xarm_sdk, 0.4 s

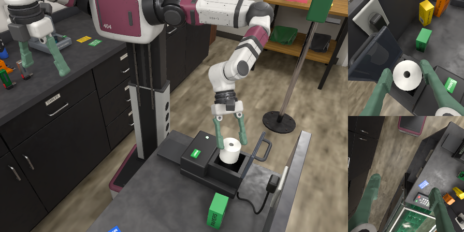R 526 32 426, 0 0 -100, 0 100 0, 100. L 379 514 182, 53 36 -76, 57 -82 1, 59. Camera 957 539 770, -71 -26 -66, -35 94 0
right.set_servo_cartesian([525.7, 32.4, 426.4, -180.0, 0.0, 179.9])
right.set_gripper_position(850)
left.set_servo_cartesian([378.8, 513.6, 182.3, 179.6, -40.2, 34.8])
left.set_gripper_position(497)

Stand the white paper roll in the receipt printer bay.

right.set_servo_cartesian([526.3, 32.5, 426.0, -180.0, 0.0, 179.9])
left.set_servo_cartesian([375.6, 516.7, 178.8, 179.6, -39.8, 35.0])
left.set_gripper_position(415)
